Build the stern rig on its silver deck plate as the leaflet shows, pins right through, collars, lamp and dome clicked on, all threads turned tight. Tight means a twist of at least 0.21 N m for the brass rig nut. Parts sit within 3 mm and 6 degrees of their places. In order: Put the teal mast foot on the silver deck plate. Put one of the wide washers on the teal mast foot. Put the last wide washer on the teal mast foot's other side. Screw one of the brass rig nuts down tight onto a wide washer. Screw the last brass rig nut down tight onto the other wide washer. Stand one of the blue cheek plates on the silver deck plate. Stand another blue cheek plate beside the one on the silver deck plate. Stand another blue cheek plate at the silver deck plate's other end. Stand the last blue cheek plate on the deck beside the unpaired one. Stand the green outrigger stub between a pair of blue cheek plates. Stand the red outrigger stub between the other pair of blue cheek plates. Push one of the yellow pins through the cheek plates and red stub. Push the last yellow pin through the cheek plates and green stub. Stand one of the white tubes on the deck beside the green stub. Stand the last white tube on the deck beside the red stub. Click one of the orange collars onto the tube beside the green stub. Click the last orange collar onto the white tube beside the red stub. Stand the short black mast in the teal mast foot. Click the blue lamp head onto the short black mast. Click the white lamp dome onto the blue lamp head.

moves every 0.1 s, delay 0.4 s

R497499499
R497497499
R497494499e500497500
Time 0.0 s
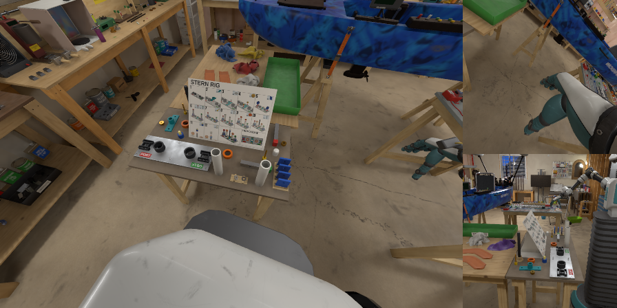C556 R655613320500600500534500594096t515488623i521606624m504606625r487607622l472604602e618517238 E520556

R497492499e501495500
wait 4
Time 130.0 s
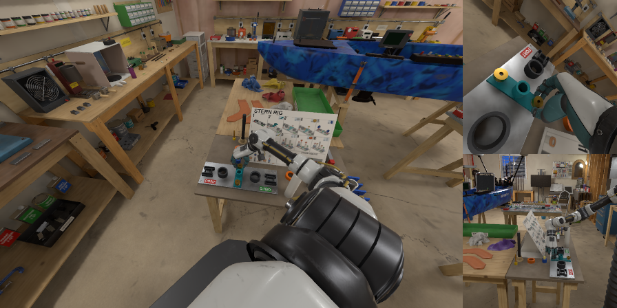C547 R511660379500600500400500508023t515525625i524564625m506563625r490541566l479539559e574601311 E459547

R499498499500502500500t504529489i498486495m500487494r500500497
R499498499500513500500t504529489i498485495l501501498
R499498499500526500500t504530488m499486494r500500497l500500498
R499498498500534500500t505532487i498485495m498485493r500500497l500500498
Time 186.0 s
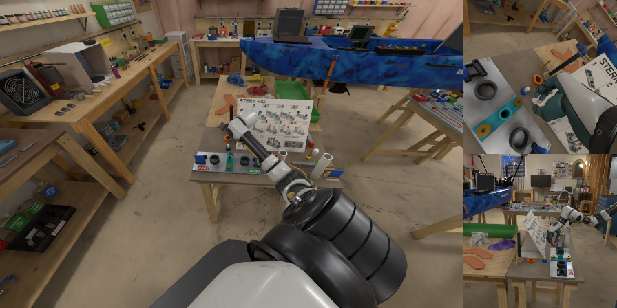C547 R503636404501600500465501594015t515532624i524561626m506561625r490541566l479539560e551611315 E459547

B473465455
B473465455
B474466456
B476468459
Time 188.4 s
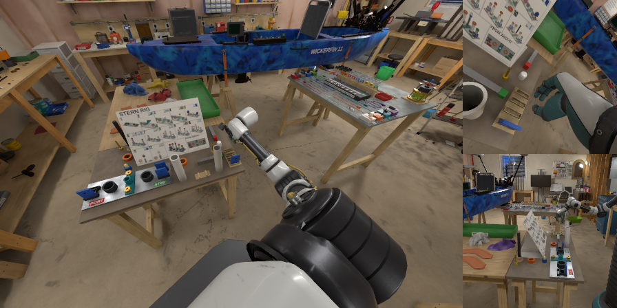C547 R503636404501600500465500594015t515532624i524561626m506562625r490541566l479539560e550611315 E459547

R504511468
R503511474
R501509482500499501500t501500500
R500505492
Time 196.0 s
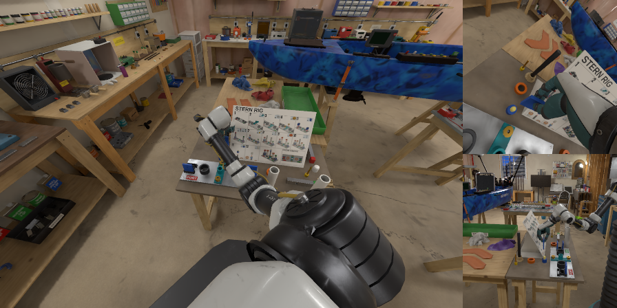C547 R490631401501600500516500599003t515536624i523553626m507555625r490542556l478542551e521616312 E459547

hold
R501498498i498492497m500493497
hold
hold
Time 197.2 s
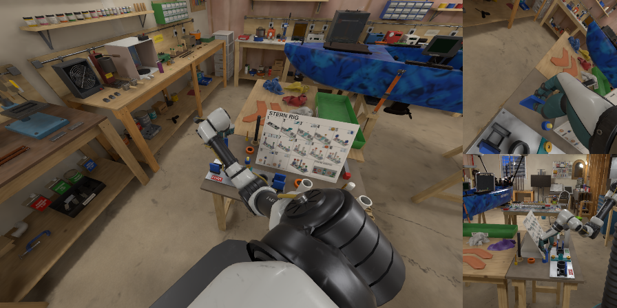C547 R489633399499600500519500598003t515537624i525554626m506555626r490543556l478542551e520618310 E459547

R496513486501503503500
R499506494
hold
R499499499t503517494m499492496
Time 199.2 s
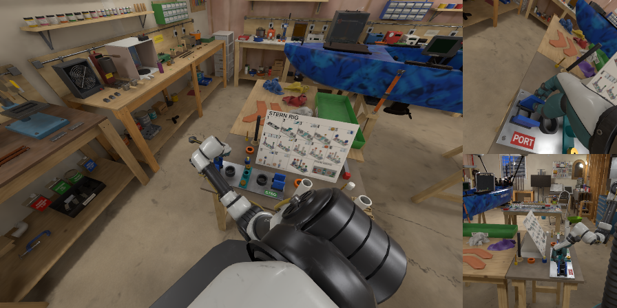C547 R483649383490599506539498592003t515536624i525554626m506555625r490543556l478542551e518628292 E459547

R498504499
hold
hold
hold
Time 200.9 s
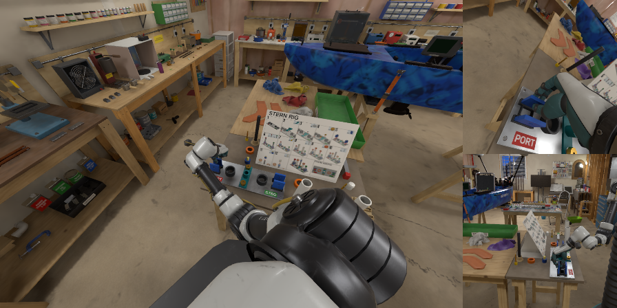C547 R481653383501600502538498592008t515534625i525556626m506557625r490543556l478542551e511626293 E459547

R500484499r500499505l500500503
R499476499r500500502l500500502
R499471499r500500502
R499473498r500500501
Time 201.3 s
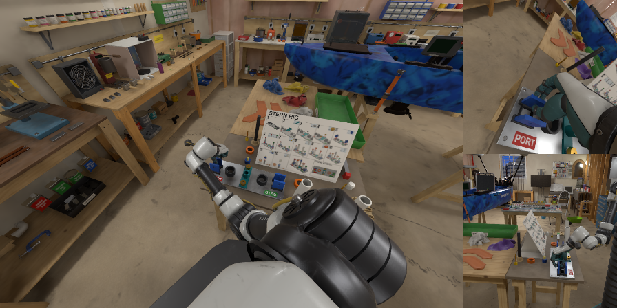C547 R481653383501600502538498592017t515531624i524563626m506562625r490541561l478540555e512626293 E459547

R500477499
R500485499l501499501
hold
hold
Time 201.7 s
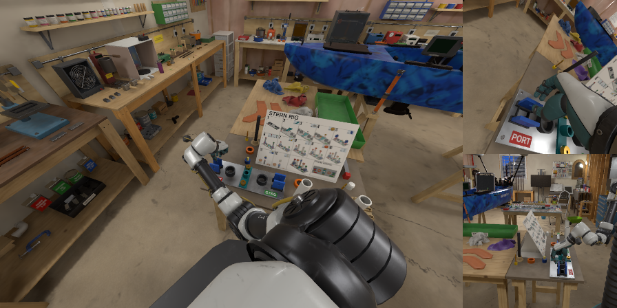C547 R481645383501600502538498592016t515531624i524562626m506562625r490541565l478540559e510625294 E459547

hold
hold
R500498498
B499499500
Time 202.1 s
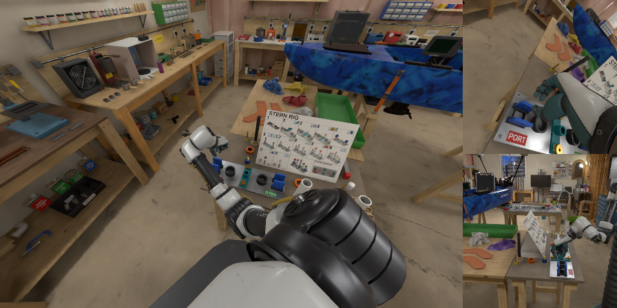C547 R481639383501600502538498592016t515531624i524562626m506562625r490540566l479539560e509624296 E459547

B496497499
B492495498
B487491497
B482488495
B478485494
B475483493
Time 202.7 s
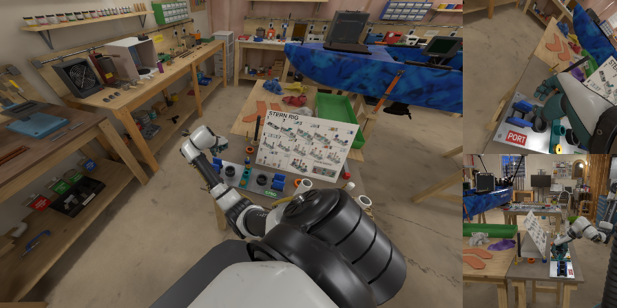C547 R481639383501600502538498592016t515531624i524562626m506562625r490540566l479539560e510624296 E459547

B471480493
B468478492
B465476491
B462475490
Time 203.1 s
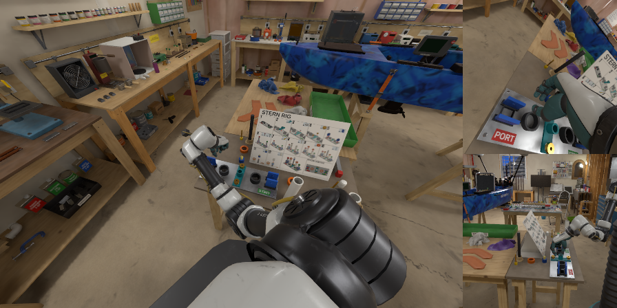C547 R482639383501600502539498592016t515531624i524562626m506562625r490540566l479539560e510624296 E459547

B459472490
B458471489
B457470489
B455470488
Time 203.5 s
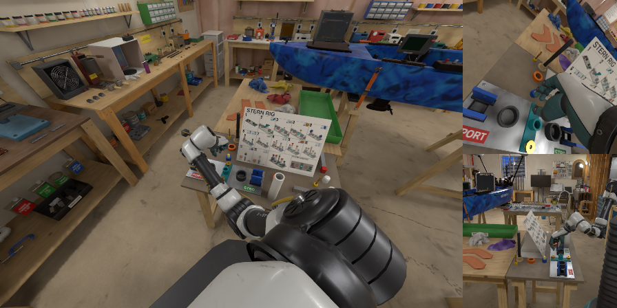C547 R482639383501600502539498592016t515531624i524562626m506562625r490540566l479539560e510624296 E459547

B455470489
B454469488
B456470489
B456470489
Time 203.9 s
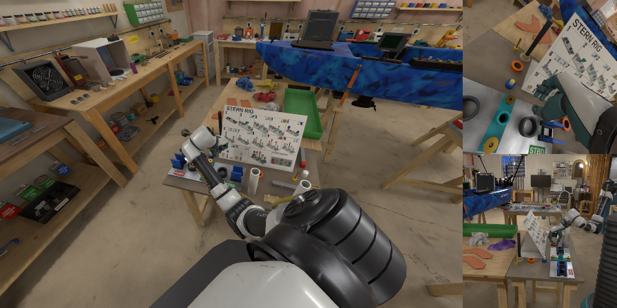C547 R481639383501600502538498592016t515531624i524562626m506562625r490540566l479539560e509624296 E459547

B458472489
B459472489
B462474490
B464476491
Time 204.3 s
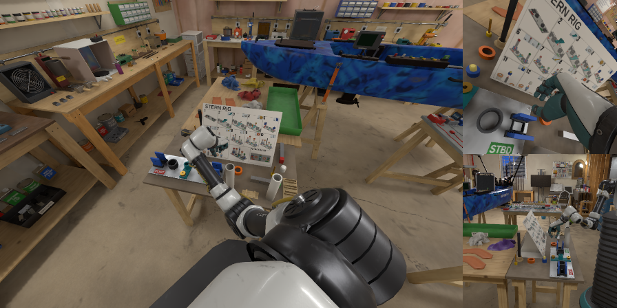C547 R481639383501600502538498592016t515531624i524562626m506562625r490540566l479539560e509624296 E459547

B467478492
B470480492
B475482493
B478485494
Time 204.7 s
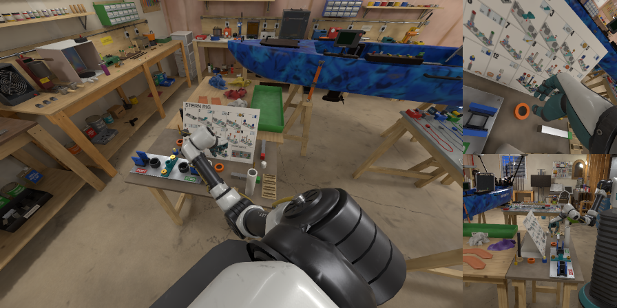C547 R481639383501600502538498592016t515531624i524562626m506562625r490540566l479539560e508624296 E459547

B482487496
B486491497
B491494498
B496497498
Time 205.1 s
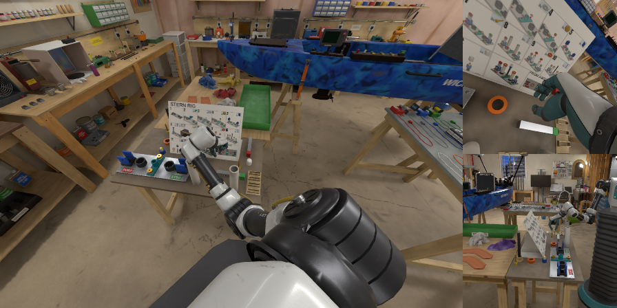C547 R481639383501600502538498592016t515531624i524562626m506562625r490540566l479539560e508624297 E459547

hold
hold
hold
hold
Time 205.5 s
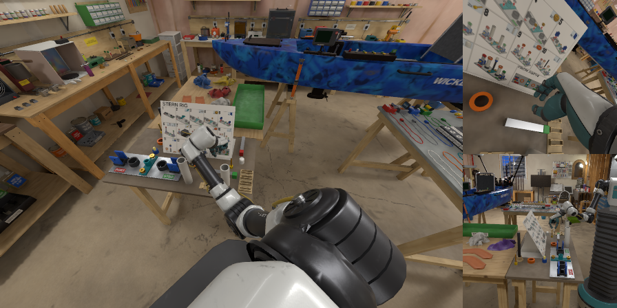C547 R481639383501600502538498592016t515531624i524562626m506562625r490540566l479539560e508624296 E459547

hold
hold
hold
hold
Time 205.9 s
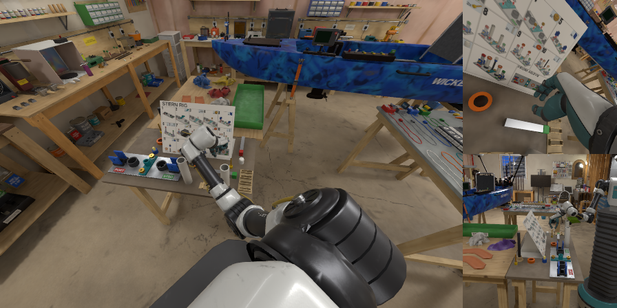C547 R481639383501600502538498592016t515531624i524562626m506562625r490540566l479539560e509624296 E459547

R500499498t500499500i500501500m501501500
R506500495502499504500t500489500i500511500m501511500
R513502491505497508500
R521503486508495512500m500509500
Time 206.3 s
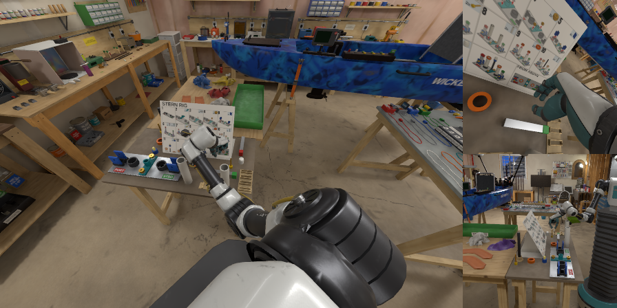C547 R481639383501600502539498592016t515531624i524562626m506562625r490540566l479539560e509624296 E459547

R527505483510493515500
R530507479510491518500
R530509476508490520500
R526514476505490520500
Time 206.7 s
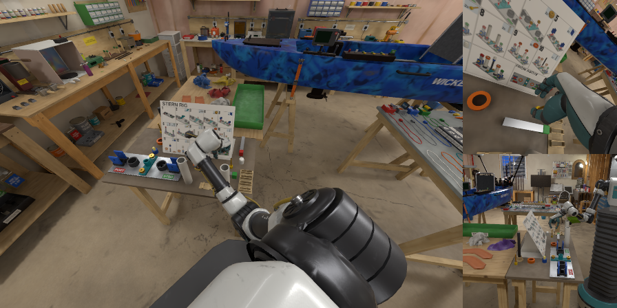C547 R484640381494600506536496593034t515522624i524572626m507571625r490540566l479539560e514626294 E459547

R523519478502492519500
R519521483499494516500
R516520488497496513500
R512516494497497509500
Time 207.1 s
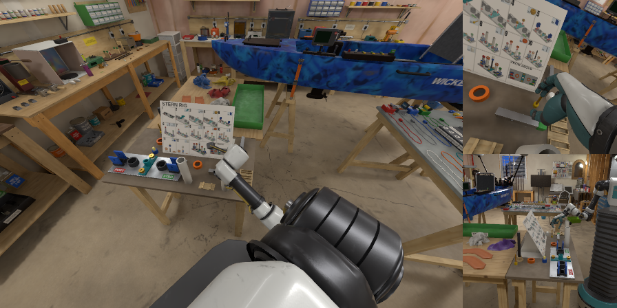C547 R495643374468593516526492596038t515520624i524573626m507573625r490540566l479539560e547629284 E459547

R508513497498499505500
R504507499499500503500
R501503499500500501500
R499499500
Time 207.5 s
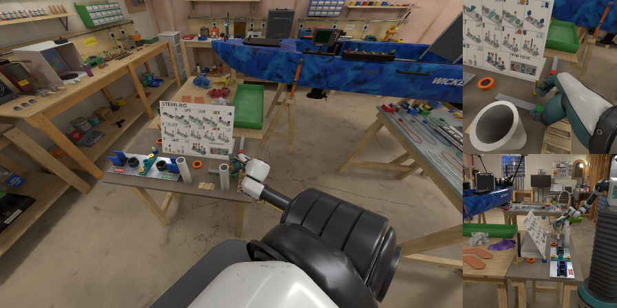C547 R502651368448584512519498598038t515520624i524573626m507573625r490540566l479539560e578616281 E459547

hold
hold
hold
hold
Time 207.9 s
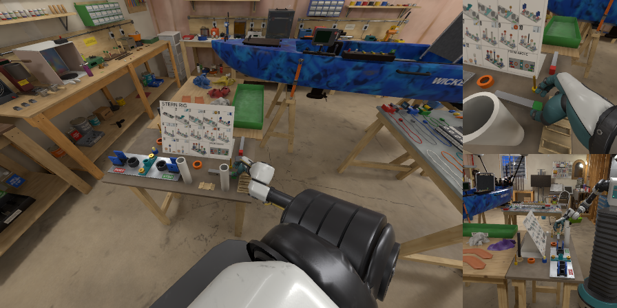C547 R504654367444582510519500598038t515520624i524573626m507573625r490540566l479539560e583611281 E459547

R498499500
R498500501
R498500501
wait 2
R498508500
R498516500
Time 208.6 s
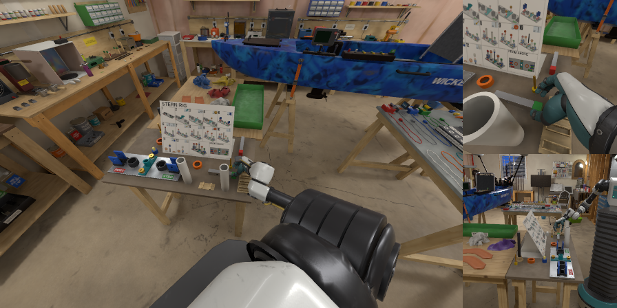C547 R503654367445583510519500598038t515520624i524573626m507573625r490540566l479539560e583612281 E459547

R499520500
R499516500500499500500
R499514500
R499511500
